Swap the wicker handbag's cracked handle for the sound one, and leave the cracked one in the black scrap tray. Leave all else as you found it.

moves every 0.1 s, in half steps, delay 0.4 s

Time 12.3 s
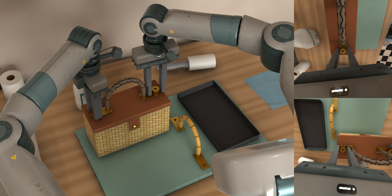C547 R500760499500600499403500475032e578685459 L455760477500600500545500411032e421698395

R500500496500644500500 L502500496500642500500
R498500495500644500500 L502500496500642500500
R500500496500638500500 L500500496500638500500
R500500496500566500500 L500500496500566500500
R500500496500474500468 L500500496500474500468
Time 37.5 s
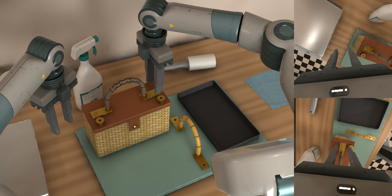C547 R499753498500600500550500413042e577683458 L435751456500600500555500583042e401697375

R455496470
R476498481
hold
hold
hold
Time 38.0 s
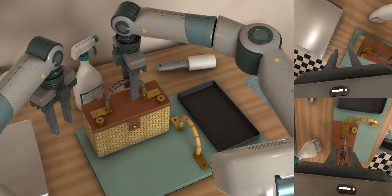C547 R480751489500600500544500410042e561683454 L434751456500600499555500583042e401697375

R500502496
R499502497502500501460
R499502497500500500460
R500502496501500498460
hold
R501500494
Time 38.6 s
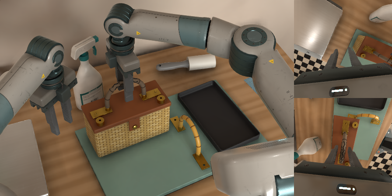C547 R477751488500600500544500410042e559683453 L435751456500600499555500583042e401697375

R501496494
R500490496
R498480495
R501470494
R513466497502506501500
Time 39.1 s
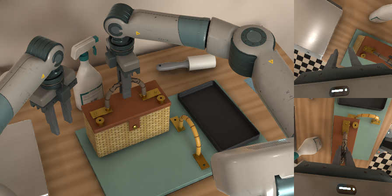C547 R477751488500600500544500410013e558683453 L434751456500600499555500583042e401697375

R530464502502516501500
R564472510499532502500
R596482518499548502500
R622492524499562502500
R637496527500570500500
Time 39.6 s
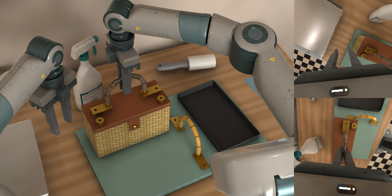C547 R478746488500600501542500409013e559680453 L434751456500600499555500583042e401697375

R641498527498574499500
R644500526498574499500
R644500526498574499500
R642504525498572499500
R631522524498566499500e579520500
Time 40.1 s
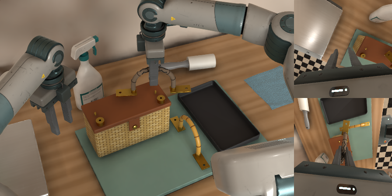C547 R498743493499600501509501400013e580677458 L435751456500600499555500583042e401697375

R617544521501560498500
R596578518501550498500
R579604513501542498500
R566620511500534500500
R558618509500530500500
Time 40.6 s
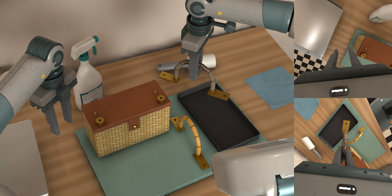C547 R532745500499600500452500412013e608677459 L435751456500600499555500583042e401697375

R546596507500524500500
R532566503500516500500
R516536499
hold
hold
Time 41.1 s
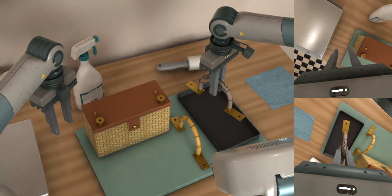C547 R548768504500600500428500430013e622687458 L435751456500600499555500583042e401697375

hold
hold
R498514495
R499532493501502498500
R497550492
R497554492
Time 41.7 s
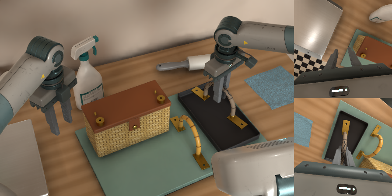C547 R551774505500600500425500434013e625692457 L434751456500600499555500583042e401697375

R498546495
R498532495
R497516496
R500508496500500500537
R500502496
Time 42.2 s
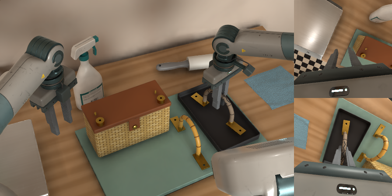C547 R551782504501600500424500435013e624695458 L434751456500600499555500583042e401697375

hold
hold
hold
R500488496
R500472496
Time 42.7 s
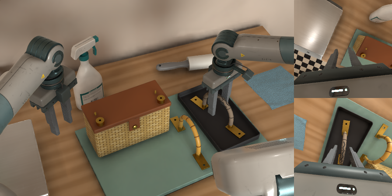C547 R551786504500600500424500434050e624698458 L434751456500600500555500583042e401697375

R500444496e475482505
R498422495e472470506
R492408489500502500500e473462504
R485410481500504500500
R465430462500510500500
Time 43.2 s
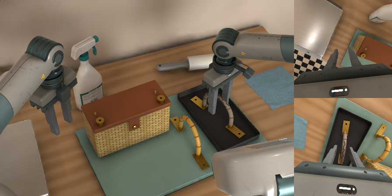C547 R551783504500600500424500435050e624697458 L435751456500600499555500583042e401697375

R448456444500518500500
R427482423500524500500
R417498411500528500500
R415506407500528500500
R418508414498526499500
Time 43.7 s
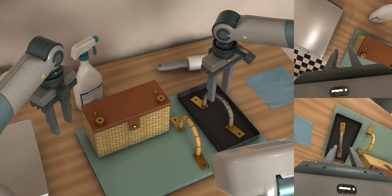C547 R547766500500600501422500437050e625687457 L435751456500600499555500583042e401697375

R436508432498522499500
R456506451500516500500
R477504470
R488502483
hold
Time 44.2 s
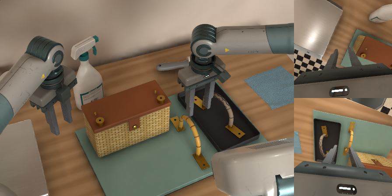C547 R532765485500600501412500452050e615685459 L434751456500600499555500583042e401697375

R497500496
hold
hold
hold
R500512496e478514504
R500530496498500499500
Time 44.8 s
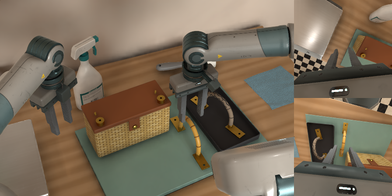C547 R526766478500600501409500459050e610685460 L435751456500600499555500583042e401697375

R500556496
R500578496
R500586496
R500580496
R499562497
R498542495 L500502496
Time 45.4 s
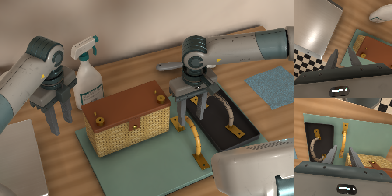C547 R526772478500600500409500459050e610686460 L434751456500600500555500583042e401697375

R497520496
R498508495502500501460
R499502497502500501460
R500500496500500500460
R499500497500500500486
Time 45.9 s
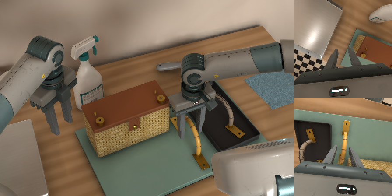C547 R526786478501600500409500459050e609695461 L435751456500600499555500583042e401697375

hold
hold
R499498497
R500492496
R499480497500504500500
R497454496500516500500
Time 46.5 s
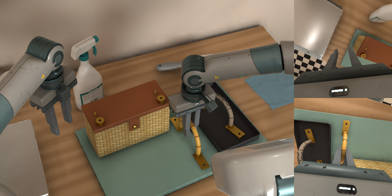C547 R526786478500600500409500459013e609696461 L434751456500600499555500583042e401698375

R495424497500532500500
R491392495500558500500e480450499
R490368497501580498500e475432496
R486354497501594498500
R483352498500600500500
R465372502500596500500
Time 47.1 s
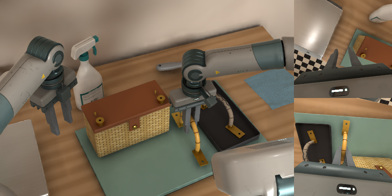C547 R526780479500600500406500466013e609692460 L435751456500600499555500583042e401698375

R445402506500586500500
R413442512498572499500
R390474518500562500500
R376494520500556500500
R370502522502552501500
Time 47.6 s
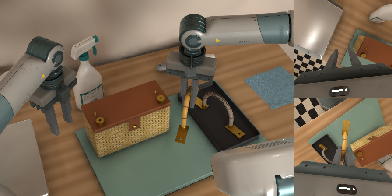C547 R523750479500600500405499532013e608675458 L434751456500600499555500583042e401697375

R368506521502550501500
R373508521503548499500
R389512515503542499500
R414516510504532502500
R448520505504520502500
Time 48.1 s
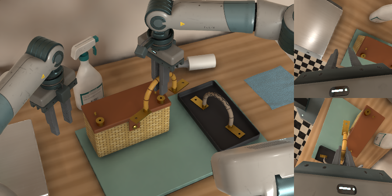C547 R500743484500600499431501572013e584671457 L434751456500600499555500583042e401697375

R475520501
hold
hold
hold
hold
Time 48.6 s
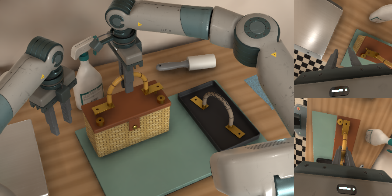C547 R478745488501600499454501589013e559674452 L434751456500600500555500583042e401697375

R500504496
R499506497500502500500
R499510497
R500512496
R501516494
R501518494
